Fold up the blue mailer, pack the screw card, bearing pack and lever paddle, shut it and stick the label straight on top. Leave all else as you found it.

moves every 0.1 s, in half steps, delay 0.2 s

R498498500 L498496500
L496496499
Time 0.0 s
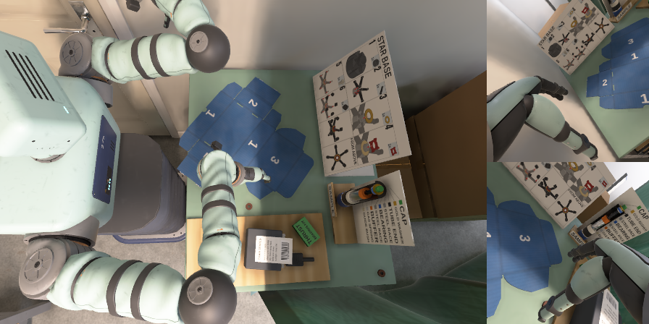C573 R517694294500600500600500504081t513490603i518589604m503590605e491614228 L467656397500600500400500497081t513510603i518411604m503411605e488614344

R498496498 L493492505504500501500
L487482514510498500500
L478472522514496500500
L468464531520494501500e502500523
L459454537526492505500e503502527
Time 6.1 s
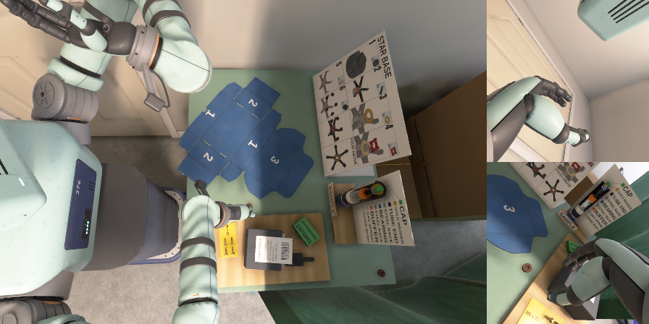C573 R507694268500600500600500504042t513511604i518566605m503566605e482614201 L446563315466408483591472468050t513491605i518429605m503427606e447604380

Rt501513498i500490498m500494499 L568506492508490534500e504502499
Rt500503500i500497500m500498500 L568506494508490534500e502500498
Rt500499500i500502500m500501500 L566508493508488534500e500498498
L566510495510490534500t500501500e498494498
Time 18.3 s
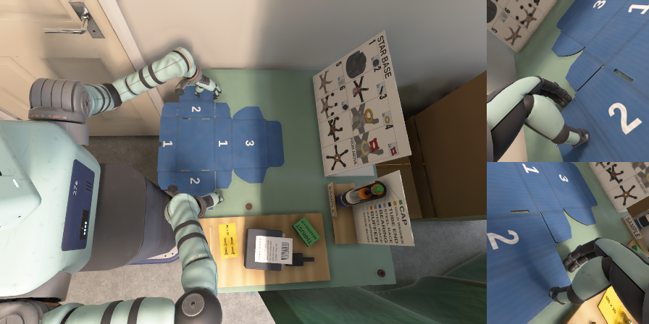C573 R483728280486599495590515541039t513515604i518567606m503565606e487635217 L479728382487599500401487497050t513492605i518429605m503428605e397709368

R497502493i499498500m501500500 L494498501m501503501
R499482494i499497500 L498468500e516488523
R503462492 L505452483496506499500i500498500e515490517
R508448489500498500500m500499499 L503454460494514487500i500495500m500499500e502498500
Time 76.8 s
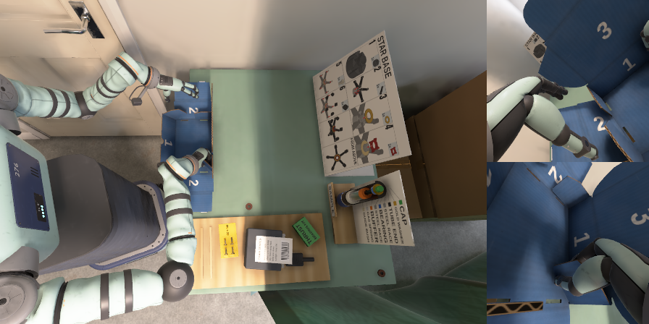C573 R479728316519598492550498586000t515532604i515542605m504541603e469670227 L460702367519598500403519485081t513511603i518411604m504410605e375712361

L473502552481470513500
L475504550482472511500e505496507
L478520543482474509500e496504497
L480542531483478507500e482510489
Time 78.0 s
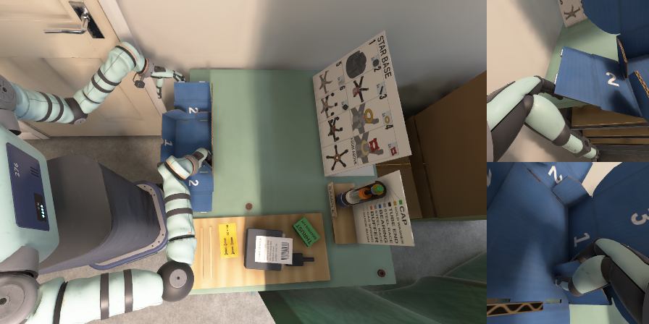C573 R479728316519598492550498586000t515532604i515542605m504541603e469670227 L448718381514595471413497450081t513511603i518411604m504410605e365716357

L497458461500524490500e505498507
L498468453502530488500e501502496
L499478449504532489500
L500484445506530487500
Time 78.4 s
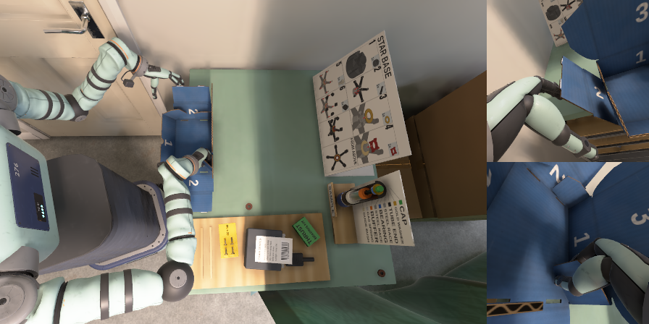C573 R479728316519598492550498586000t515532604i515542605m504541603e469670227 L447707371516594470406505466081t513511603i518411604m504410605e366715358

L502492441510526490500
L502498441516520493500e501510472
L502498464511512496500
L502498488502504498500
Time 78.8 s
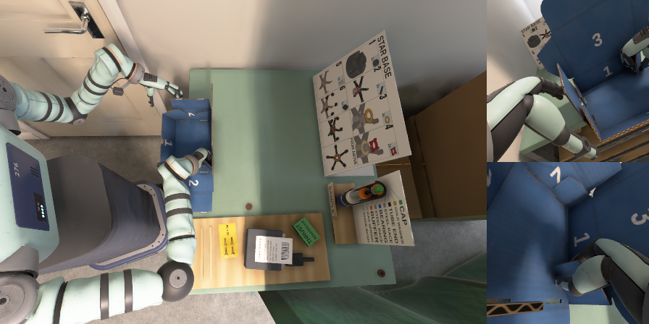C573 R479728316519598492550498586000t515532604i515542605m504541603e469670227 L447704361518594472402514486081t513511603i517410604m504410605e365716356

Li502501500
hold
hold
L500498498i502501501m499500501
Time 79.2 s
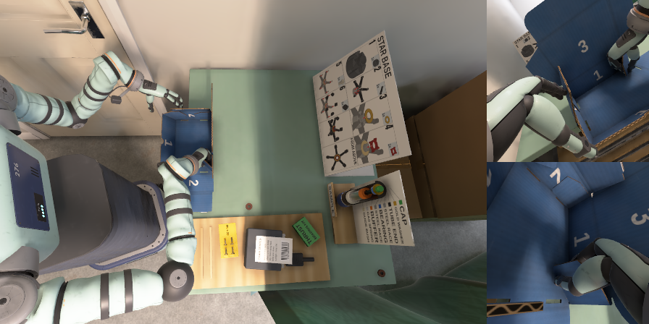C573 R479728316519598492550498586000t515532604i515542605m504541603e469670227 L447704356518595476402517491081t513511603i516411604m504410605e365717353

Li503501501
hold
hold
Li502501500
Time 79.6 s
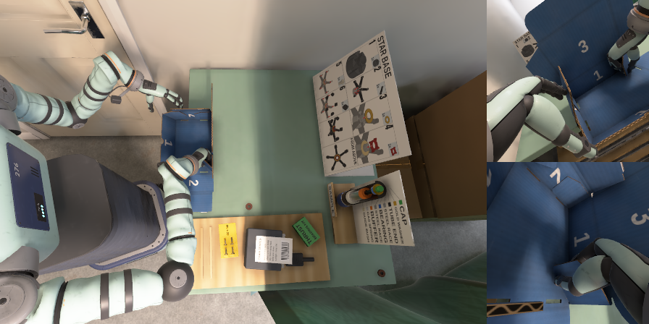C573 R479728316519598492550498586000t515532604i515542605m504541603e469670227 L447704356518595475402517491081t513511603i517411604m503410605e365717353

hold
hold
hold
hold
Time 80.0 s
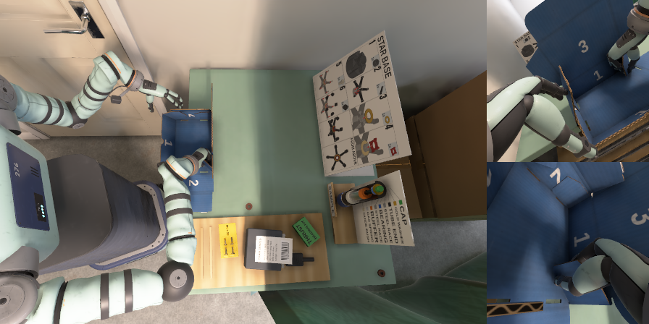C573 R479728316519598492550498586000t515532604i515542605m504541603e469670227 L447704356518595475402517491081t513511603i518412605m503410606e365717353

Li501498499
hold
Li501497499
hold
Li501497499
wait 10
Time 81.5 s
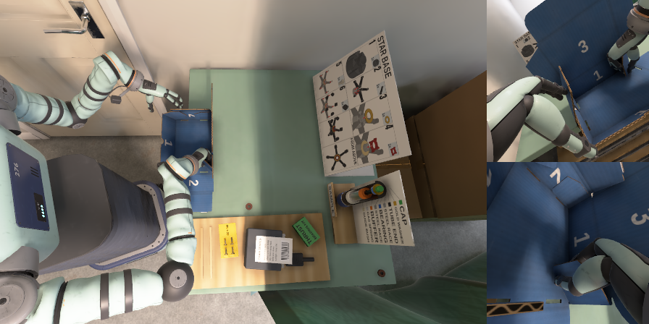C573 R479728316519598492550498586000t515532604i515542605m504541603e469670227 L447704356518595475402517491081t513511603i518411604m503410606e365717353

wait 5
L500508486511500494500e480506484
L501516474521498485500e458512472
L501520472522496479500e444512470
L500522476520498477500i501500500e435508474
L501522480517498475500e430502482
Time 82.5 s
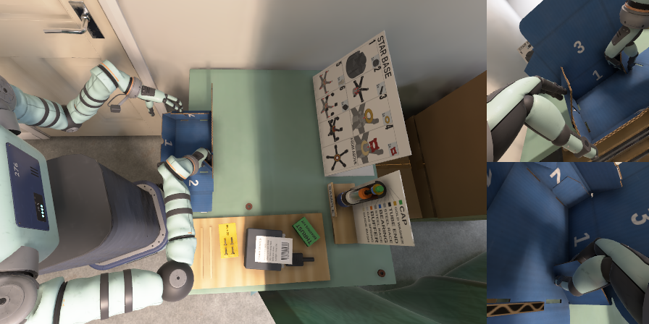C573 R479728316519598492550498586000t515532604i515542605m504541603e469670227 L447707353526595485404525492081t513511603i518410604m503410606e361718350

L501522484513498472500e427496485
L502520488509500469500i502500500e432496480
L504518490506500468500
L503518492503500470500
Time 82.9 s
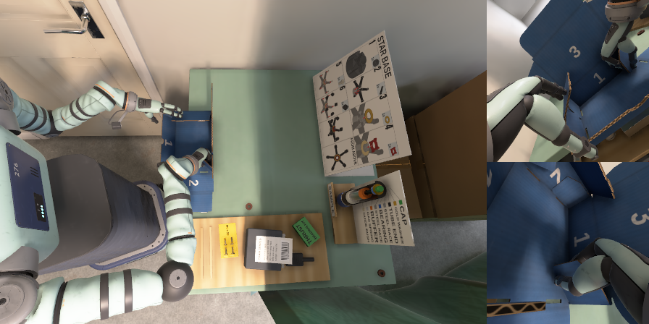C573 R479728316519598492550498586000t515532604i515542605m504541603e469670227 L448711350546589497411545494081t513511603i517410604m503410606e346719346

L503520494503500470500i503500500
L505520497506500468500
L505520495505500470500
L503512496501500482500i502501501
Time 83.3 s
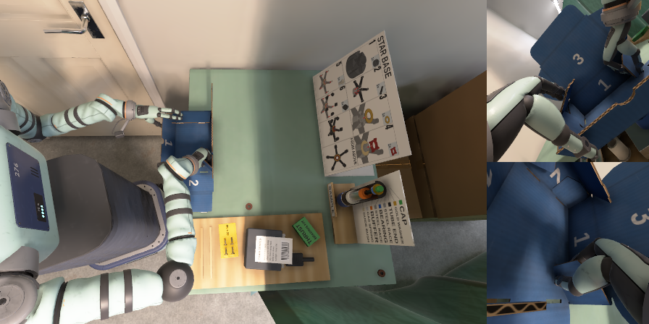C573 R479728316519598492550498586000t515532604i515542605m504541603e469670227 L449715349566576501425565495081t513511603i518410604m503410606e335717340

hold
L502502500
hold
hold
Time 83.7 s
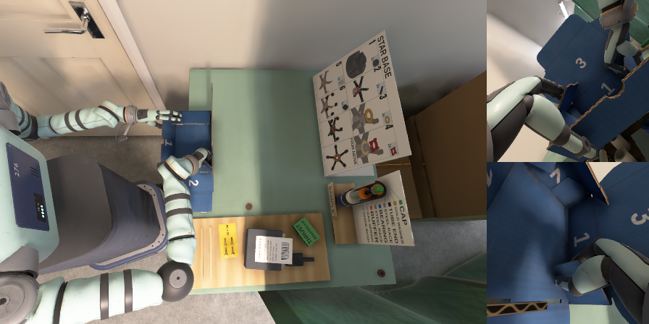C573 R479728316519598492550498586000t515532604i515542605m504541603e469670227 L450717348574567502433574496081t513511603i519409604m503410606e331716340

Li501503501
Li500503501
hold
Li500504502
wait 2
Li500504501
hold
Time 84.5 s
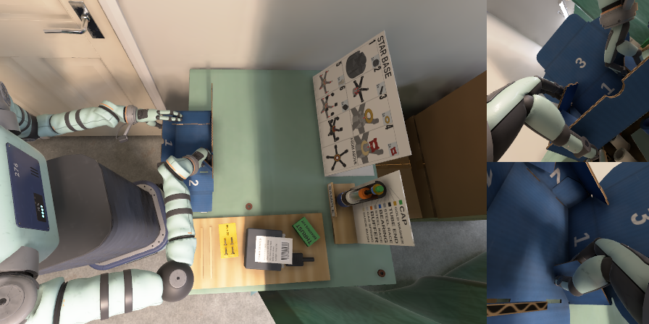C573 R479728316519598492550498586000t515532604i515542605m504541603e469671227 L450717348574567502433574496081t513511603i518410604m503410606e331716341

hold
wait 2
Li500501501
hold
hold
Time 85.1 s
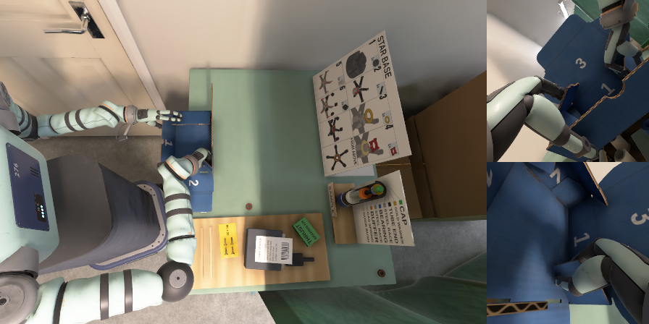C573 R479728316519598492550498586000t515532604i515542605m504541603e469671227 L450717348574567502433574496081t513511603i518412605m503410606e331716341

Li500502501
L500500500
hold
hold
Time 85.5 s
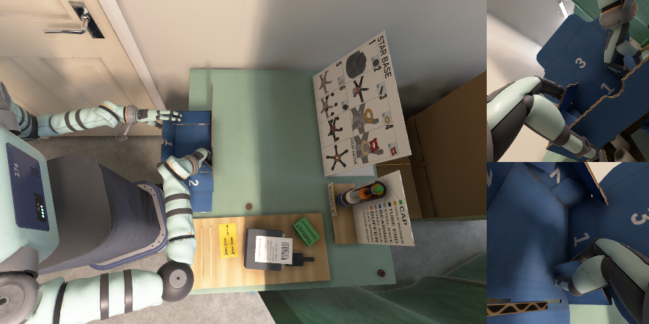C573 R479728316519598492550498586000t515532604i515542605m504541603e469671227 L450717348574567502433574496081t513511603i518410604m503410606e331716341

Li500504501
hold
hold
hold
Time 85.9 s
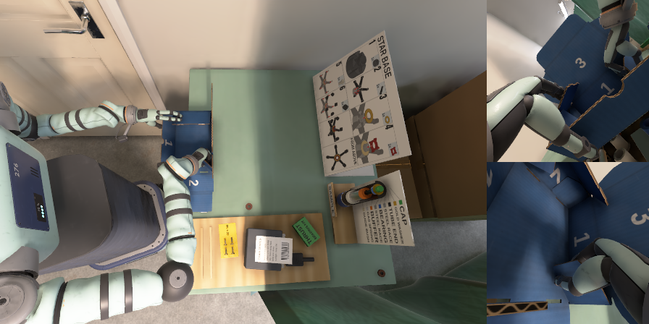C573 R479728316519598492550498586000t515532604i515542605m504541603e469671227 L450717348574567502433574496081t513511603i518411604m503410606e331716341

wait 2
Lt502489502
Lt502483503
Lt501486503
Lt501486502
Lt500486501
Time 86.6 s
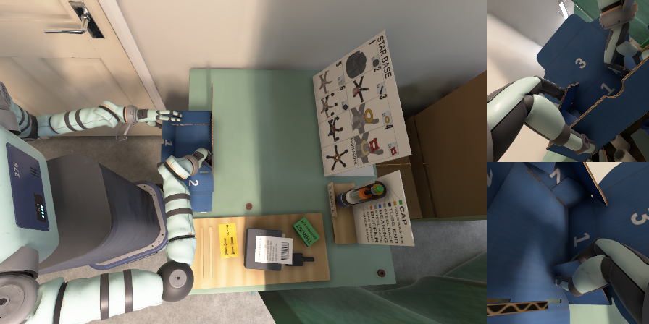C573 R479728316519598492550498586000t515532604i515542605m504541603e469671227 L450717348574567502433574496079t514503605i518412605m503410606e331716341

Lt499486501
Lt499486500
Lt499486499
Lt499486499
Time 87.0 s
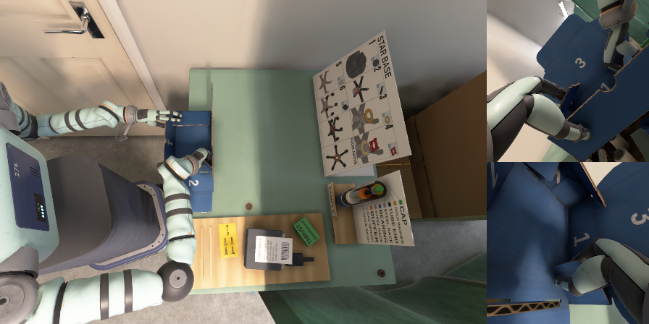C573 R479728316519598492550498586000t515532604i515542605m504541603e469671227 L450717348574568502433574496065t515490607i518414605m503410606e331716341

Lt499487499
hold
hold
hold
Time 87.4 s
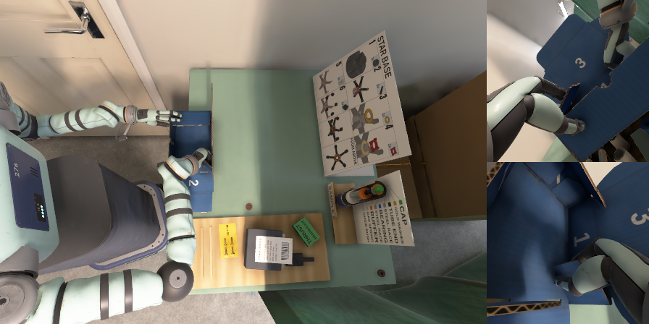C573 R479728316519598492550498586000t515532604i515542605m504541603e469671227 L450717348574568502433574496053t513477606i518414605m503410606e331716341

hold
L500506498506508511500
L500512498513516521500
L500512498514518527500
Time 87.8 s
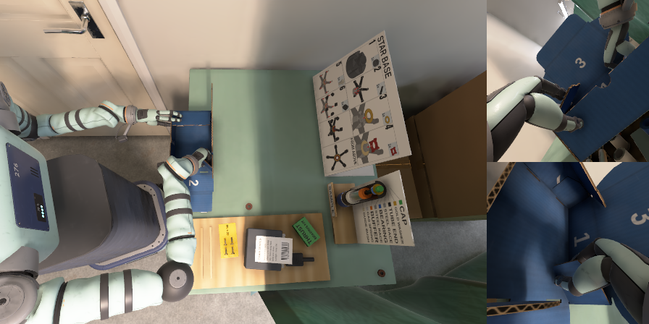C573 R479728316519598492550498586000t515532604i515542605m504541603e469671227 L450717348574568502433574496050t513474606i518414605m503410606e331716341

L500510498513514529500t499496499i501502501
L500508498511508530500t499496499i501502501
L500506498511506532500
L500502498511504532500
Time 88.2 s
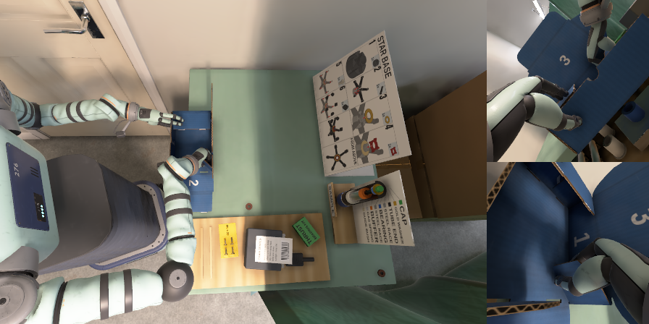C573 R479728316519598492550498586000t515532604i515542605m504541603e469671227 L449720348560580501421560511045t513470606i517415605m503410606e334714351

L500502498511500532500t500499500
L502506500510496534500
L504510503510496534500i500501500
L503514507511494532500
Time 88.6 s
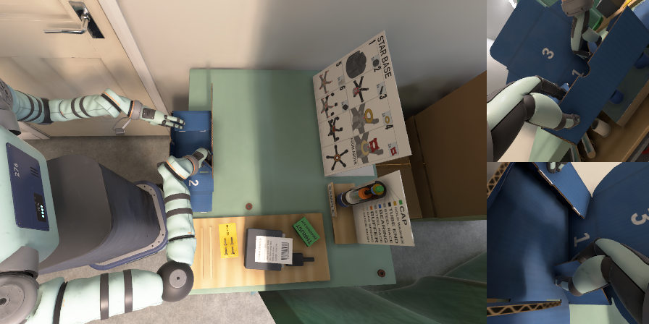C573 R479728316519598492550498586000t515532604i515542605m504541603e469671227 L448721347540592507409538517043t512467605i518415606m503409605e342715355

L503516509509492532500
L503516515507494528500
L502514521508496522500
L502508514
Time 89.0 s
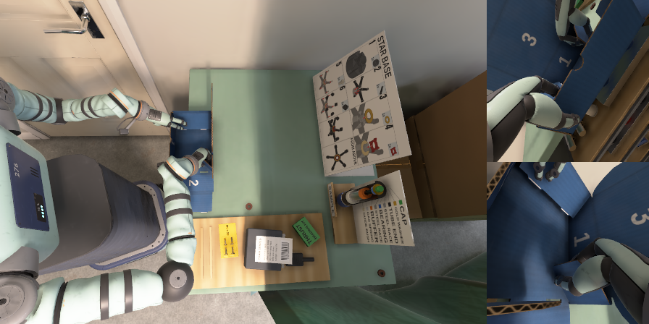C573 R479728316519598492550498586000t515532604i515542605m504541603e469671227 L448724349516598515402514514041t512467605i518419607m503407605e354716356

hold
L500500502
hold
hold
L513504496496500501500t500511500i500504500m499522501
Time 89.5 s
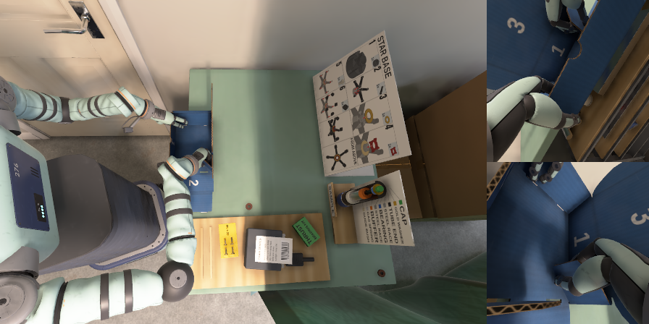C573 R479728316519598492550498586000t515532604i515542605m504541603e469671227 L448726352507598518401504513041t512467605i518420607m504408605e358716357

L526510490492502501500t501530500i500503499m499521501
L528512489490502498500t501534499i500497498m499515499
R501516496 L522514492490502498500t500531499i500490498m499499499
R501504496 L513518496t500521497i500487497m500489499
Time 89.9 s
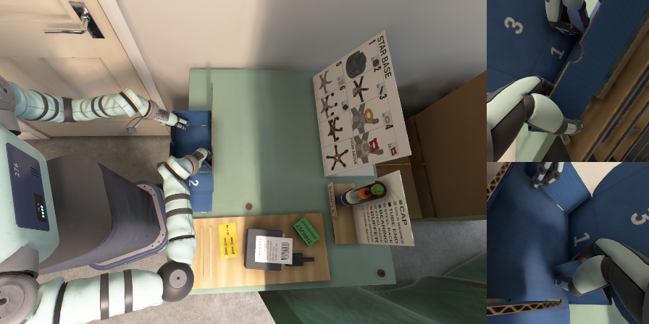C573 R479728316519598492550498586000t515532604i515542605m504541603e469671227 L451728350507599514401505514046t513483606i517424607m504425606e360716357

R500492498 L504524499t500512498m500486500
R500490498 L500522500i501494498m500483501
Li501496499m500480502
Li501497499m500478501
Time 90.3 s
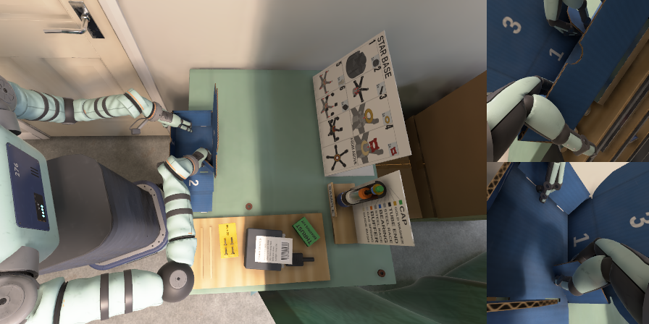C573 R479727315519598491550498586000t515532604i515542605m504541604e470670226 L453730349510599511401508514079t513510603i517411604m503426603e360716357

Lm501476501
Li500502501m501474500
Lm501475499
Rt500516494i501488494 Lm502482498
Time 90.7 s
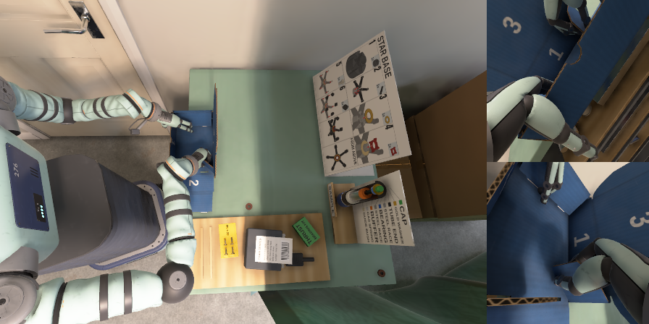C573 R479727315519598491550498586000t515532604i515542605m504542604e470670226 L453730349511599511401509514081t513510603i518408603m503418604e359716357

R492484497t500507498i501495498m500499499 Li500502501
R482468487t499500500i499500500m500501500 Li501503501m500499500
R478448484t500500499i496502500m500501500 Li502504502m499502501
R480430484t501499499i498502500m500501499 Li502505502m499505502
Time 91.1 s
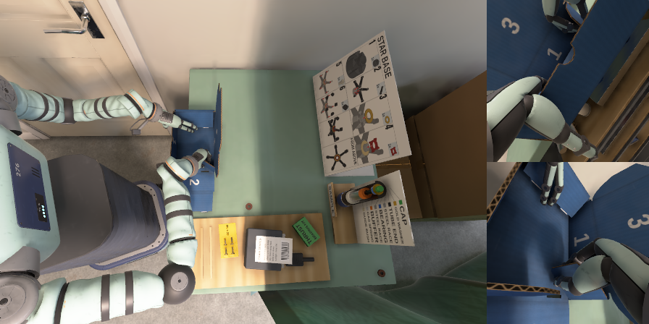C573 R479726314519598491550498586000t514530605i518542605m504543604e470670225 L454731349511599511402509515081t513511603i516408603m505395602e359716357

R482428476504500501500t501499499i499503500m500501499 Li502506502m498508502
R479434468512498502500t501498500i499505500m500502499e508466453 Li502507503m498510503
R482454462521494506500t499491501i500513500m500511501 Li502508503m498512503
R483478456527494507500t499486501i501517500m500515501 Li503508503m498514502
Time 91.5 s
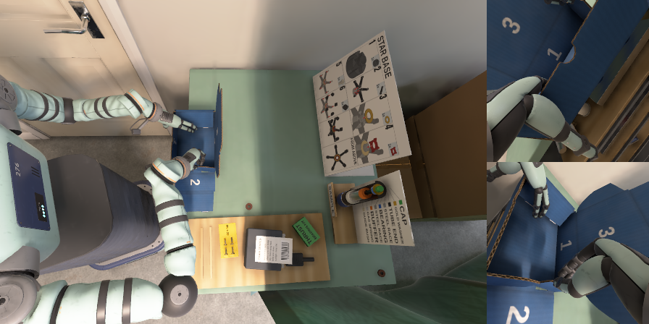C573 R474710308518598496549494587004t515528604i515545605m504545604e473661218 L454731349510599510402509515081t513511603i517408603m505398603e359716357

R483492448532494506500i502516500m500515501 Li503508503m498516502
R481500444532492504500t499493500 Li503508503m498517502
R481512438531488499500i502504500 Li503508503m498517503
R478524429529486495500 Lm498517503
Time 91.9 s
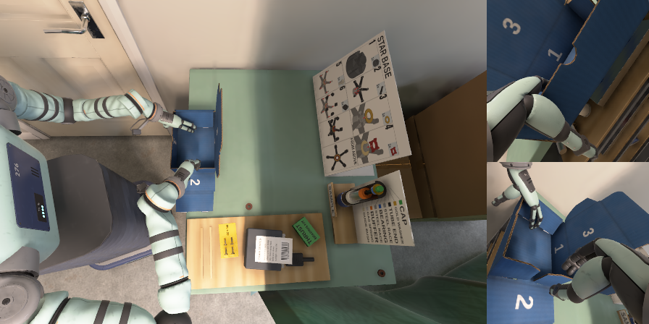C573 R470707300515597517546478586032t513516605i516561605m504560605e470663202 L454731349511599510402509515081t513510603i517410604m504403603e359716357

R477534423528486493500 Lm498517503
R475538423526486490500 Li504507502m498517503
R475540423526486488500 Li504506502m499517503
R475540423526486488500 Lm499517503
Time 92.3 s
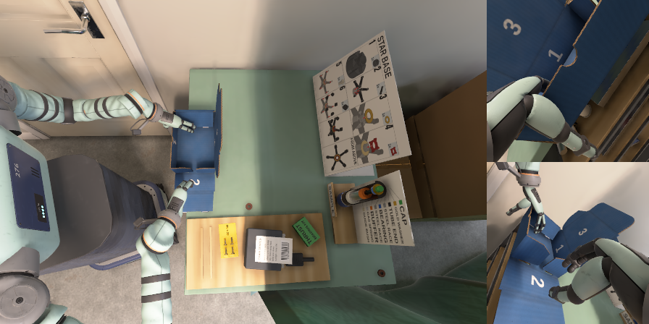C573 R466712284516591539536458583036t513515605i518563605m504563605e457669178 L454730349511599511402510515081t513510603i517412604m503408604e359716357

R481530444518488491500
R492516476 Lm499517503
Li503505502m499518503
R499500504
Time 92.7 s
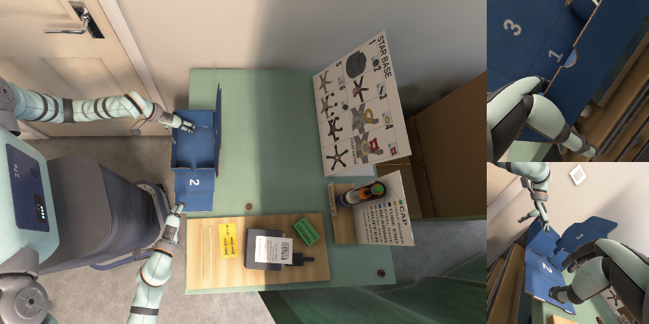C573 R461719271517582555525443578036t513515605i518563605m504563605e436675161 L454730349511599511402510515081t513510603i518412605m503408604e359716357

Li503504501m499518502
Li503503501m499519502
Li503502501
R495498503
Li503501500
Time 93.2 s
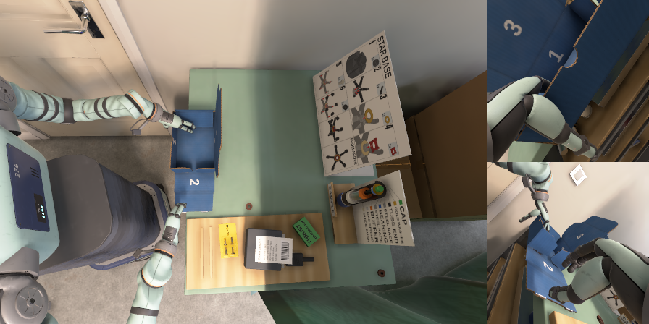C573 R462719271518582555525443578036t513515605i518563605m504563605e435676160 L455730349512599511402510515081t513510603i518414605m503409605e360716357

Lm499520503
hold
Li502501501
hold
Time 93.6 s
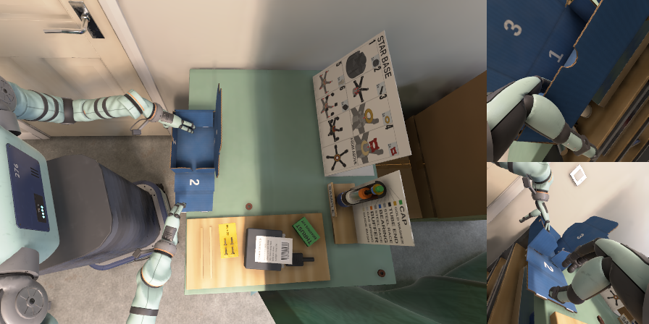C573 R461719271518582555525443578036t513515605i518563605m504563605e435676160 L454730349512599511402510515081t513510603i519412604m503409605e360716357

Li501501500m500521502
Li500501500
Lm500522502
Li499500500
R497496504
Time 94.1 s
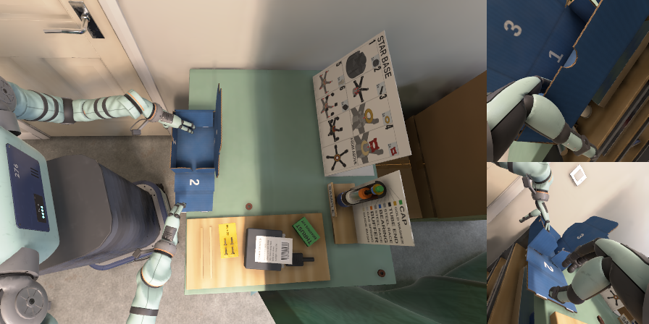C573 R461719271518582555525443578036t513515605i518563605m504563605e435676160 L454730348512599511402510515081t513510603i519412604m503409605e359716357

L493516505501498508500m500522502
Lm501523502
Li500502500
Li500503500
Li499503501
Li499505502m501524502
Li499505502
Li499507501
Li499507501m501524501
hold
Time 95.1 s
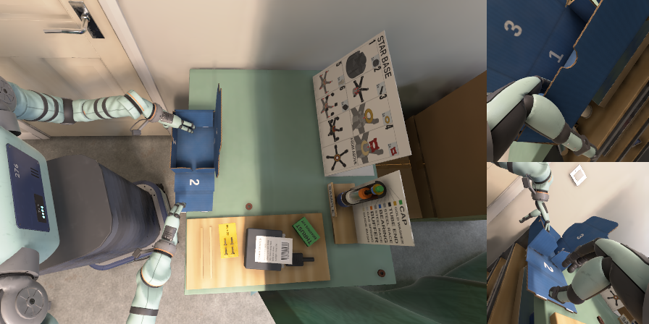C573 R461719271518582555525443578036t513515605i518563605m504563605e435676160 L455730348512599511402510515081t513510603i518414605m503409605e359716357

Li499507502
Li500507502m501519501
Lm500513501
Lm500508502
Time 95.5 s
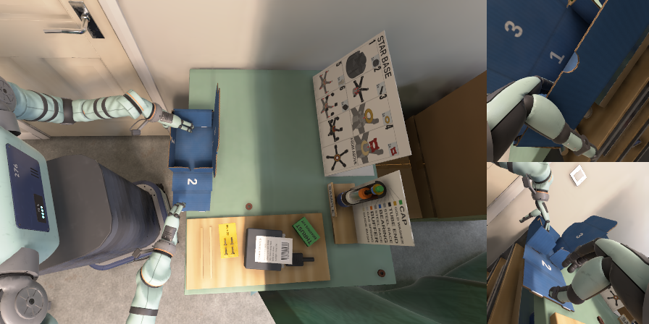C573 R461719271518582555525443578036t513515605i518563605m504563605e435676160 L454730348512599511402511515080t513510603i517418606m504418605e359716357

Lm499505502
Li502503500m499502502
Lm499499502
Li502502500m499497503
Li502503501m499494503
Lm498492503
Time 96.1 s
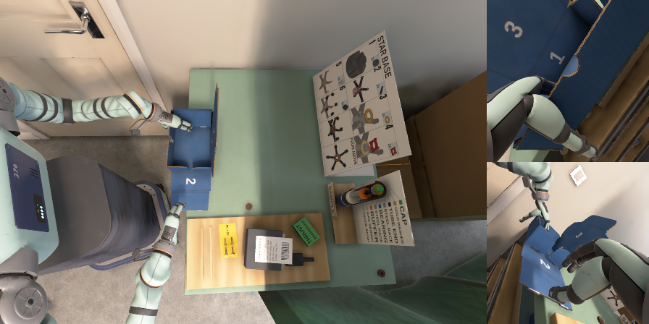C573 R461719271518582555525443578036t513515605i518563605m504563605e435676160 L454729348512599511402510514077t513510603i517419606m504423605e359716357

Li501504501m498490502
Li501503500m498488501
Lm498486500
Li500502500m498484500
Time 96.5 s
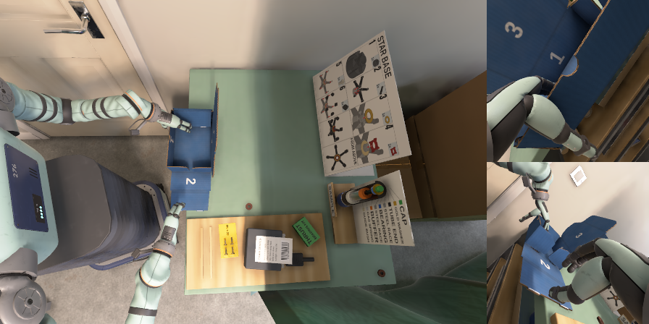C573 R461719271518582555525443578036t513515605i518563605m504563605e435676160 L453729348512599511402510515077t513510603i518420606m504421606e359716356

Li500504501m498483499
Li499505501m499486498
Li500506502m499493498
Li500505501m499497499
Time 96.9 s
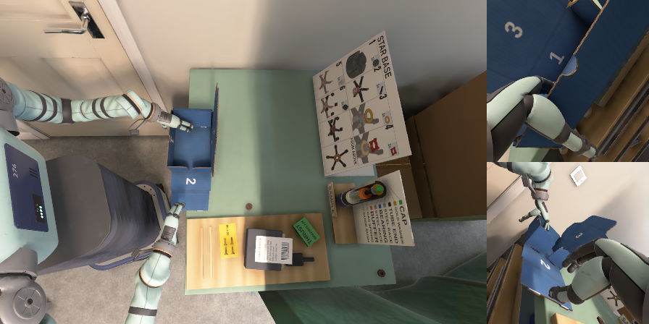C573 R461719271518582555525443578036t513515605i518563605m504563605e435676160 L453729348512599510402511515081t513510603i518419606m503405606e359716357

Li500504501m499500499
Lm499501499
Lm499503499
Li501503500m499503500
Lm499504500
Li501502500m499504501
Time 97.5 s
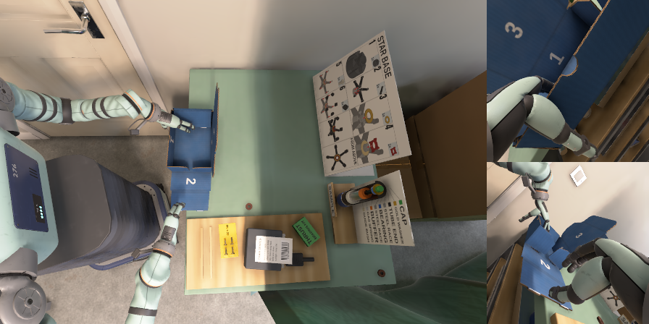C573 R461719271518582555525443578036t513515605i518563605m504563605e435676160 L453729348512599510402511515081t513510603i517420606m503405604e359716357

Li501503501m499504501
Lm499504501
hold
Lm499504501
hold
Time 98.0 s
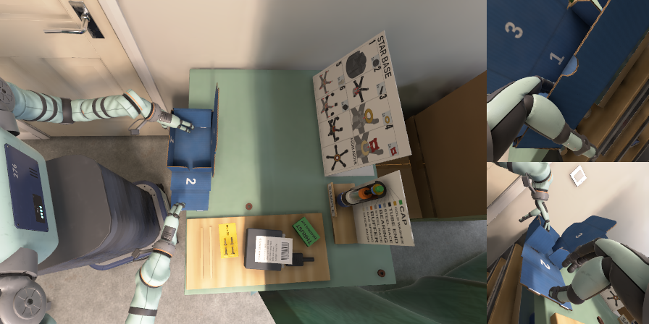C573 R461719271518582555525443578036t513515605i518563605m504563605e435676160 L453729348512599510402511515081t513510603i517420606m503408605e359716357

hold
Li500502500m499503500
hold
Li501501500
Li501502500
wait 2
R501524508500504500500
R500548514500506500500 Li500503501m499501500
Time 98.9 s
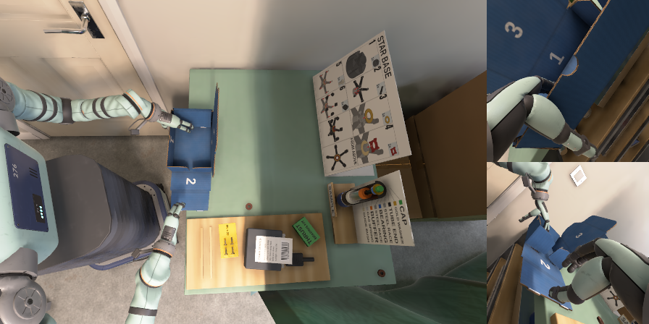C573 R461719271518582555525443578036t513515605i518563605m504563605e435676160 L453729348512599510402511515081t513510603i518420606m503411605e359716357

R500552520500506500500 Li500504501
R500544524 Lm499500501
R500524533498502502500 Li500505501
R502500537498502502500 Li500506502
